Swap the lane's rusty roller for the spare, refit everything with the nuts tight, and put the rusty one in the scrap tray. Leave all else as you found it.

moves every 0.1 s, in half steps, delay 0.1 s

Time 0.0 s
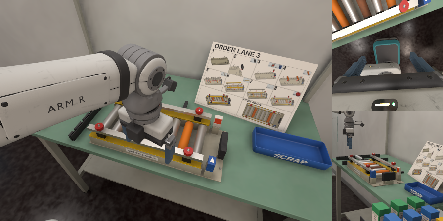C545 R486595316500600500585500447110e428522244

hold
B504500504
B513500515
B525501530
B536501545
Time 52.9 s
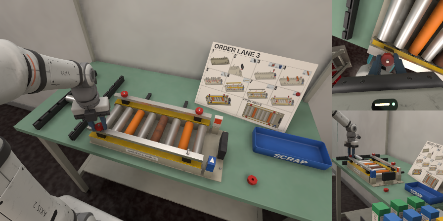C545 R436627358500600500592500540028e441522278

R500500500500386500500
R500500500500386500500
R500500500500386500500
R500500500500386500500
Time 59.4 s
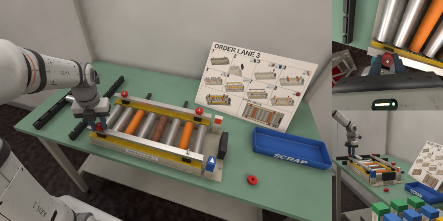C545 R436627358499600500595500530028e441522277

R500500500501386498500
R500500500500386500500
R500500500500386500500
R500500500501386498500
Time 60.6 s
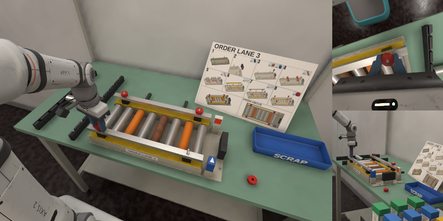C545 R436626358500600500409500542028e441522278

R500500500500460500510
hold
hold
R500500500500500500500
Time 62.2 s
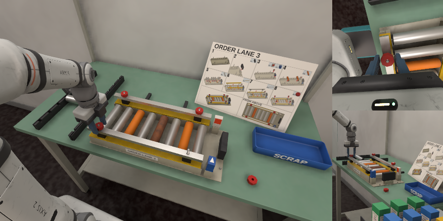C545 R436626358500600500547500588038e441522278

R500500500502614501500
R500500500500614500500
R500500500500614500500
R500500500500614500500
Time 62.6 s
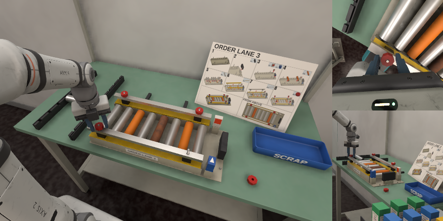C545 R436626358500600500599500515038e441522277

R500500500500614500500
R500500500500614500500
R500500500500614500500
R500500500502614501500
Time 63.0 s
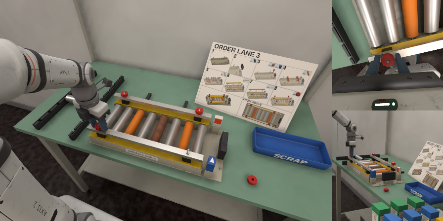C545 R436626358500600500577500437038e441522278

R500500500502612501500
R500500500500612500500
R500498500500614500500
R500500500500614500500
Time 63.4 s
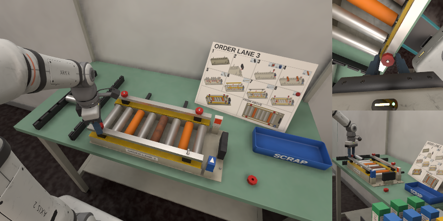C545 R436626359500600500505500400038e441522278

R501500498502614501500
R500500500500614500500
R500498500500608500500
R500500500500574500500
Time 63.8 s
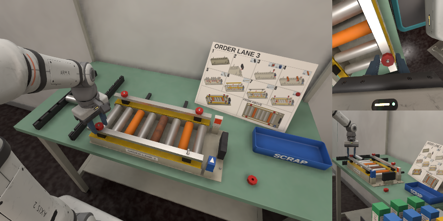C545 R436626358500600500438500422038e441522278

R500500500500538500461
R500500500500516500500
hold
hold
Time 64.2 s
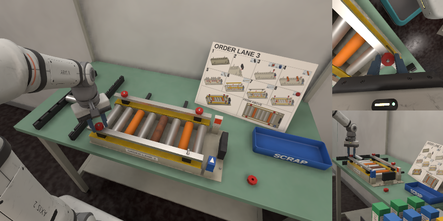C545 R436626358500600500419500442029e441522278

hold
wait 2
R500500500501454498500
R500498500500408500500
R500498500500388500500
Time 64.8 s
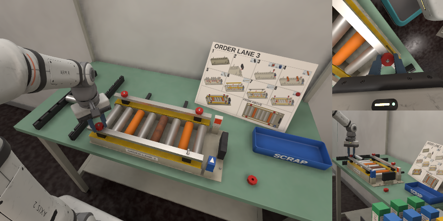C545 R436626358500600500434500425028e441522278

R502498501500386500500
R502500501500386500500
R502500501500386500500
R502500501500386500500
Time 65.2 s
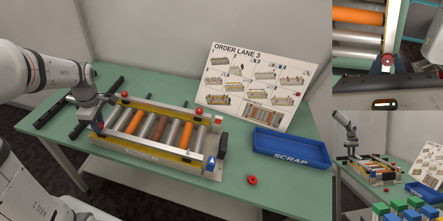C545 R436626358500600500500500400028e441522278

R502500501500386500500
R502500501500386500500
R502500501500386500500
R502500501500386500500
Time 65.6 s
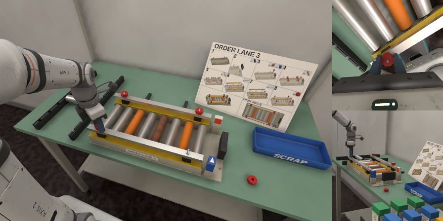C545 R436626358500600500581500441028e441522277

R502498501500386500500
R502498501500386500500
R502498501500386500500
R500498500498386499500
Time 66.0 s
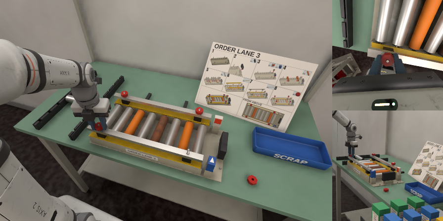C545 R436626358500600500599500510028e441522277

R500498500500386500500
R500500500500386500500
R500500500499386497500
R500500500500386500500
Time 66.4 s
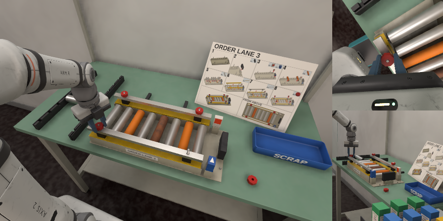C545 R436626358500600500551500586028e441522277

R500500500500386500500
R500500500501386498500
R500500500500386500500
R500498500500386500500
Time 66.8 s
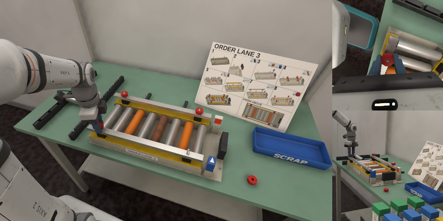C545 R436626358500600500470500595028e441522277

R500498500501386498500
R500498500501386498500
R500498500500394500500
R500500500500426500500
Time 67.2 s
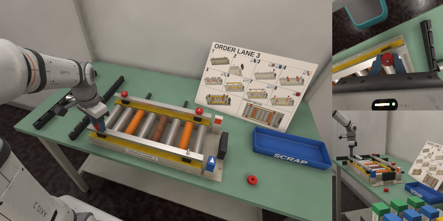C545 R436626358500600500409500542028e441522277

R500500500501460498510
R500500500501484498500
hold
hold
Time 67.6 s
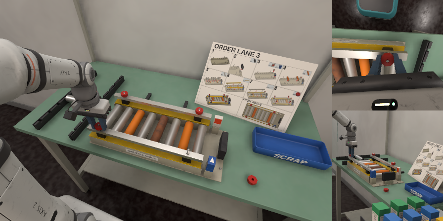C545 R436626358500600500401500516035e441522277

R500498500500508500500
R500498500500544500500
R500500500500582500500
R500500500500600500500
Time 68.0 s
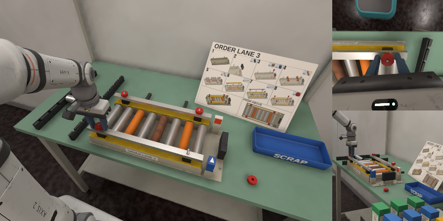C545 R436626358500600500407500537038e441522277

R500500500500604500500
R500500500500606500500
R500500500500606500500
R500500500500606500500
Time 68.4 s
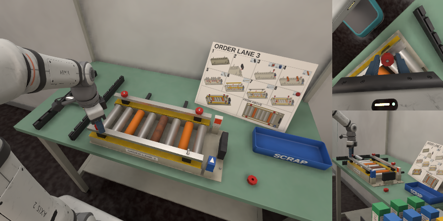C545 R436626358500600500450500587038e441522277

R500500500500604500500
R500500500500604500500
R500500500500606500500
R500500500500606500500
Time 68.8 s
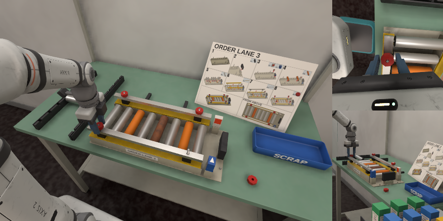C545 R436626358500600500524500597038e441522277

R500500500500606500500
R500498500500604500500
R500498500500604500500
R500500500500606500500
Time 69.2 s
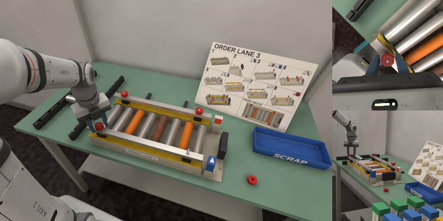C545 R436626358500600500585500552038e441522277

R500500500500606500500
R500500500500604500500
R500500500500604500500
R500500500500606500500
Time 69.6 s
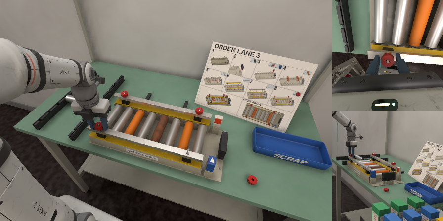C545 R436626358500600500595500469038e441522278

R500500500500606500500
R501500498502606501500
R501500498502604501500
R500498500500604500500
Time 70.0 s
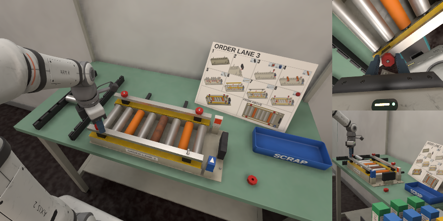C545 R436626358500600500546500411038e441522277

R499498502500600500500
R500500500500570500500
R501500498500536500461
R500500500500516500500
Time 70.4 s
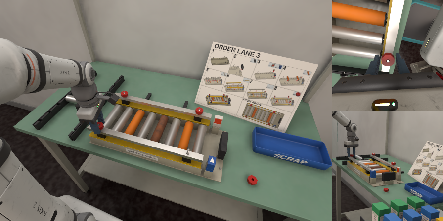C545 R436626358500600500488500401038e441522277

hold
hold
hold
hold
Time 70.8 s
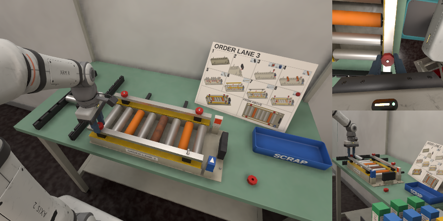C545 R436626358500600500483500401028e441522277

hold
R500500500500454500500
R500500500500410500500
R500500500500390500500
R500500500500390500500
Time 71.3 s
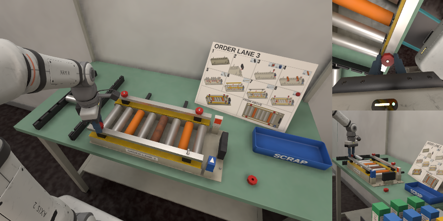C545 R436626358500600500525500403028e441522277

R500500500500388500500
R500500500500388500500
R500500500500388500500
R500500500500390500500
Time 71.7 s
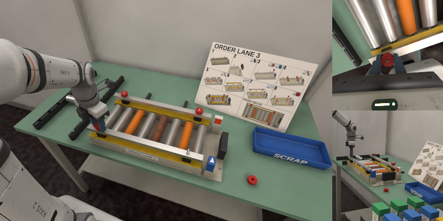C545 R436626358500600500588500452028e441522277

R500500500500390500500
R500500500500388500500
R500500500500388500500
R500500500500388500500
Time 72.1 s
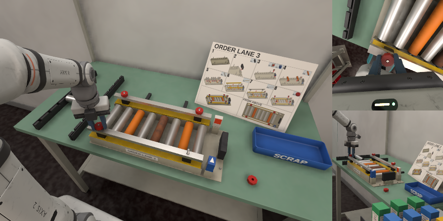C545 R436626358500600500595500531028e441522277

R500500500500388500500
R500500500500390500500
R500500500500390500500
R500500500500388500500
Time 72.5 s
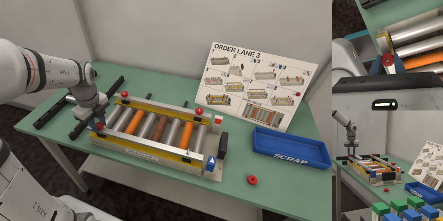C545 R436626358500600500533500594028e441522277

R502500501500388500500
R502500501500388500500
R502500501501388498500
R502500501501390498500
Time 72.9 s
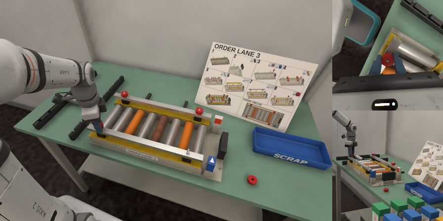C545 R436626358500600500463500593028e441522277

R502500501500390500500
R502500501500394500500
R502500501501426498500
R500498500500462500500
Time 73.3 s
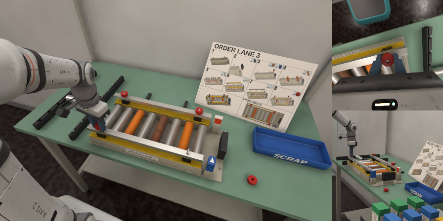C545 R436626358500600500407500538028e441522277

R500494500500486500500
R500492500
R500494500
hold
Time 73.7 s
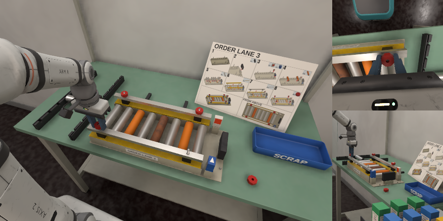C545 R436625358500600500405500532028e441522277

hold
R500482500
R500466500
R497452501500504500500
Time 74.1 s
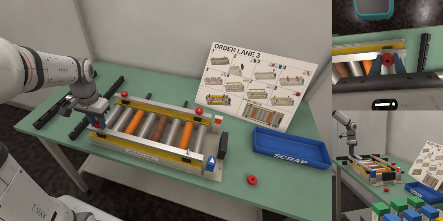C545 R436622358500600500405500532028e441522276

R489448505500512500500
R460462519500522500500
R430480535500530500500
R410498547500534500500
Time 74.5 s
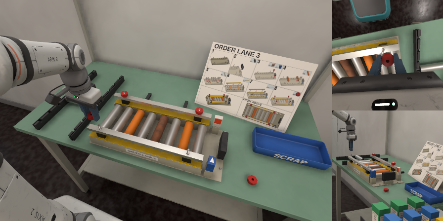C545 R428613362500600500411500545028e440522276

R403504550500536500500
R399508550499536502500
R397510551501536503500
R399510552502538501500
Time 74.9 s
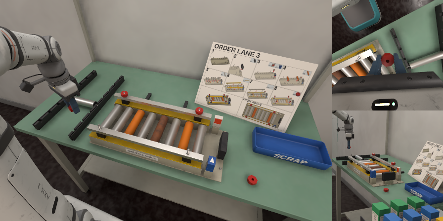C545 R409614371501600499424501564028e437523286

R400510551502538501500
R408520546502536501500
R420532540502536501500
R441554530501538503500
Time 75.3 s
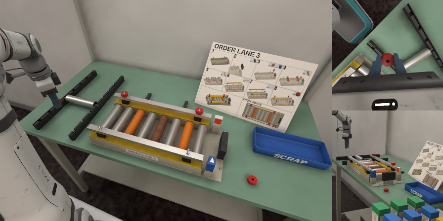C545 R387619382501600500447500585028e425528303

R461576522501538503500
R482596512502536501500
R493604503500534500500
R500594500500528500500
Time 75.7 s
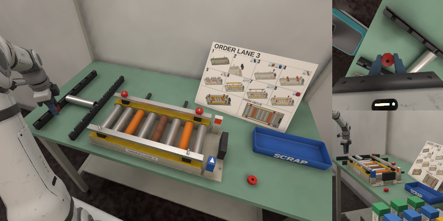C545 R382635385500600500468500595028e421532311

R503576499502520501500
R501554498502512501500
R500536500500504500500
R500520500
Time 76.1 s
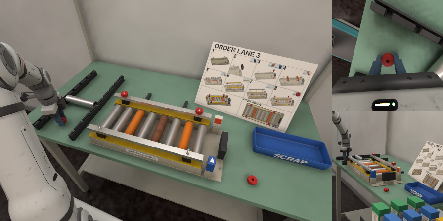C545 R382649385500600500481500598028e417536317

R500508500
hold
hold
R500502500500500500515
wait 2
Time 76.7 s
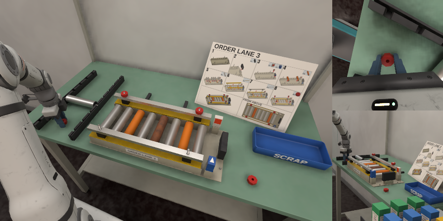C545 R382651385500600500481500598028e417537319

hold
hold
hold
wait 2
R500484500
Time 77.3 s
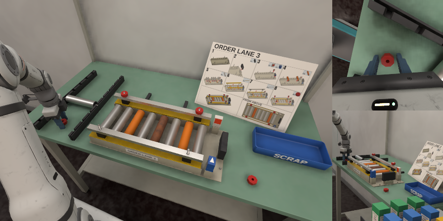C545 R382651385500600500481500598043e417537319

R500464500500500500503
R500440500500502500500
R500424500500506500500
R500408500500508500500
